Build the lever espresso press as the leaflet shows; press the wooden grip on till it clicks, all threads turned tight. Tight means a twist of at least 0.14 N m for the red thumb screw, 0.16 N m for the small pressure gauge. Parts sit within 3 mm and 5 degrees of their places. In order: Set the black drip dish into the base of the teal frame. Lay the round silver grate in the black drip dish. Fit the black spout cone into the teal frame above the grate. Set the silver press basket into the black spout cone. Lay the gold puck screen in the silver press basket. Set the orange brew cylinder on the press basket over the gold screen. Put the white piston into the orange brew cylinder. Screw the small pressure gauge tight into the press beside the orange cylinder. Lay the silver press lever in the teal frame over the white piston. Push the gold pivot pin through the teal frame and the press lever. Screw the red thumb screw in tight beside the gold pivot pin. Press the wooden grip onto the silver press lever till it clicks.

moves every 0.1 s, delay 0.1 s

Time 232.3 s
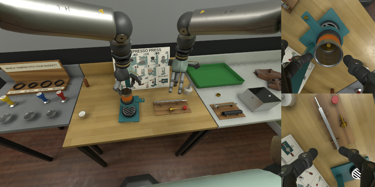C548 R555609372503600497471498404039t500471645i523603629m500528647r477603629e590514311 L484601347499600503431501427056t500537645i523422645m500463646r477423645e430507296

R548518531502521499500 L485477490501500500500t500507500i500486492m500494500r500484491e488487489
R550520530502521500500 L474480483502500501500t500509500i500486492m500491500
R550521527502521501500e500534512 L464486476502499501500i500487491m500493500r500484490
R545521521502519501500 L454497475i500489493m500496500r500489492
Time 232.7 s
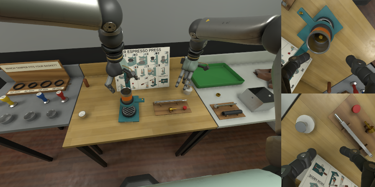C548 R576617387502600498442500419042t500469645i523603629m500529647r477603629e590524315 L476593342498600505431502427069t500544645i523409638m500457646r477409637e424500291

R537521515502517501500 L448508480499500500500t500502500i500491494r500492494
R525519509502514501500 L444514492i500494495e462509487
R514516504501510500500 L444515504498500499500i500497497r500497498e470510490
R505509500 L451513511498500499500i500498498e479511494
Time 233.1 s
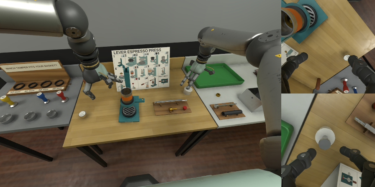C548 R591627393500600500425500434042t500469645i523603629m500529647r477603629e590536319 L454596336498600504432502427074t500547645i523400631m500455646r477398630e405501283

L459511513e487510498
L469507510499500500500
L480503507i500496496r500499499
L490501503
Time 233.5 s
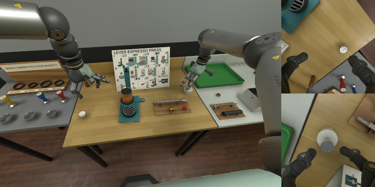C548 R592628393500600500423500436042t500469645i523603629m500529647r477603629e591538319 L438600341499600502432501427074t500547645i523400632m500455646r477399630e398505280

hold
Li500497498r500498498
hold
L500499499i500497497
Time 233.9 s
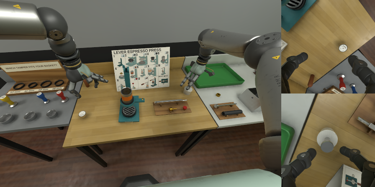C548 R592628393500600500423500436042t500469645i523603629m500529647r477603629e590538319 L437601342499600502431501427074t500547645i523399631m500455646r477399631e397505280

Li500499499
hold
R499498497
hold
hold
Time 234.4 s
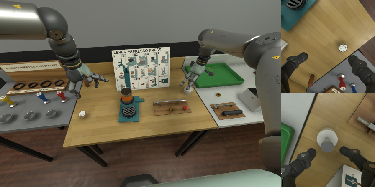C548 R592628393500600500423500436042t500469645i523603629m500529647r477603629e591538319 L437601342499600502432501427074t500547645i523398629m500455646r477399631e397505280

hold
R499507501500501500500
R499516503e489519508
R499522501e490522507
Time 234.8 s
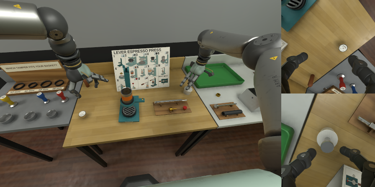C548 R591630394500600500423500437042t500469645i523603629m500529647r477603629e590539320 L437601342499600502432501427074t500547645i523398629m500455646r477399631e397505280

R499522500e492521506
R499520499
R499516498t500502500m500497500
R499511497t500505500m500494500
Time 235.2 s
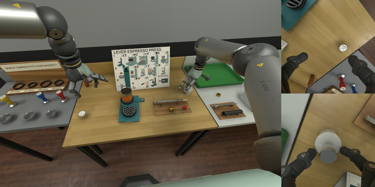C548 R591639395500600499423500437042t500469645i523603629m500529647r477603629e587546321 L437600342499600502432501427074t500547645i523398629m500455646r477399631e397505280

R499508497t500509500
R500504498t500505500m500494500
Rt500505500m500494500
Rt500502500m500497499
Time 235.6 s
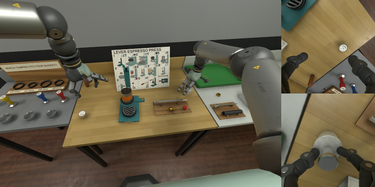C548 R591642395500600500423500437030t500475645i523603629m500523647r477603629e587549322 L437600342499600502432501427074t500547645i523398629m500455646r477399631e397505280

Rt500507498i500497503m500491497r500498502
Rt500503500i500500501m500497500r500499500
Rt500504500m500496500
Rt500503501m500498501r500501499
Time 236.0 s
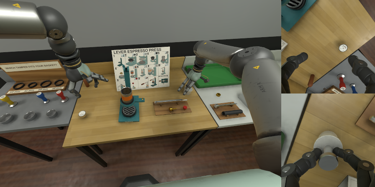C548 R591642395500600500423500437019t500480644i523602630m500517646r477601631e587549322 L437600342499600502432501427074t500547645i523398629m500455646r477399631e397505280

Rt500504500m500496500
Rt500504500m500501500
Rt500505500m500501500
Rt500505498m500491497r500501499
R499499497t500510496i500498502m500481493r500498502
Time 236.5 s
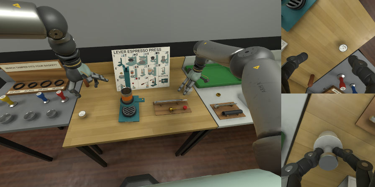C548 R591642395500600500423500437015t500483645i523601631m500517647r477601631e587548322 L437600342499600502432501427074t500547645i523398629m500455646r477399631e397505280

Rt500514494i500494505m500474488r500494505
Rt500514494i500492506m500476489r500493506
Rt500515493i500492506r500492506
Ri500493505r500494505
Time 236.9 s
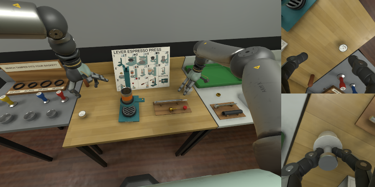C548 R591642395500600500423500437012t500484645i523595636m500513646r477595635e587548322 L437600342499600502432501427074t500547645i523398629m500455646r477399631e397505280

Ri500493504r500496503
Ri500493504
R499497497
R499490498i500493503r500499501
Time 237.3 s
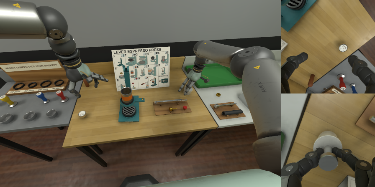C548 R591642395500600500423500437012t500484644i523586641m500514646r477590639e587548322 L437600342499600502432501427074t500547645i523398629m500455646r477399631e397505280

R498481498501499501500
R490470497500495501500i500494503
R480461495500490501500
R463458494500486503500
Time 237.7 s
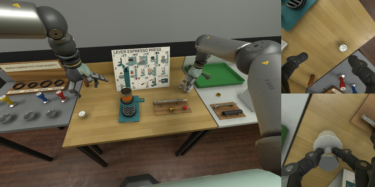C548 R588633394499600500426499433012t500484644i523580644m500514646r477589640e588544321 L437600342499600502432501427074t500547645i523398629m500455646r477399631e397505280

R453458493499484504500
R446460492499483504500
R445463491499483504500
R445465489500483504500
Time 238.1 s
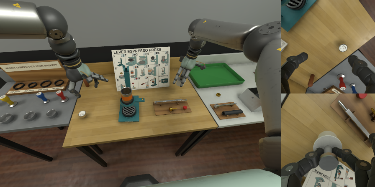C548 R568616392494600498444495417012t500484644i523579645m500514646r477589640e586532320 L437600342499600502432501427074t500547645i523398629m500455646r477399631e397505280

R445467487500483503500
R445467483500483502500e477477498
R444469480501483502500e478475496
R445471477502484501500
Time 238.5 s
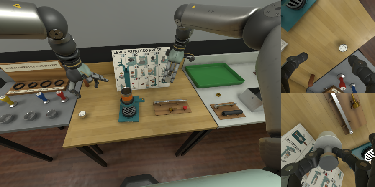C548 R545603386491600497468494406012t500484644i523579645m500514646r477589640e578522318 L437601342499600502431501427074t500547645i523398629m500455646r477399631e397505280

R446473474501484500500
R446474472501484499500e473478493
R446478469502485498500e472477492
R446480466502486498500e471481492
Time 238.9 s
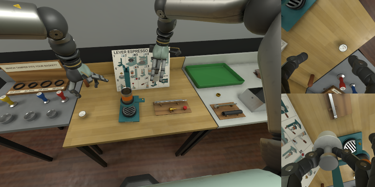C548 R521592375493600497491497400012t500484644i523579645m500514646r477589640e570512315 L437601342499600502432501427074t500547645i523398629m500455646r477399631e397505280

R448483464501487498500e470486493
R449485464501487498500e468488493
R453488465501487498500e467485489
R458492467501488498500e468486488
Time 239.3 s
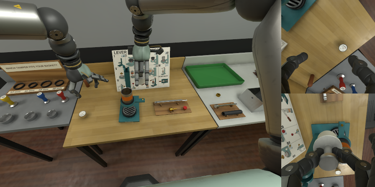C548 R499586361497600499511499401012t500484644i523579645m500514646r477589640e559504312 L437601342499600502432501427074t500547645i523398629m500455646r477399631e397505280

R464494471501489498500e472492490
R474497477500491499500e479497494
R483499484500492500500
R493499492500495500500
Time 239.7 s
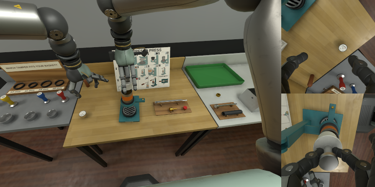C548 R485584350500600500526500403012t500484644i523579645m500514646r477589640e548500307 L437601342499600502432501427074t500547645i523398629m500455646r477399631e398506281

hold
hold
hold
R501499499
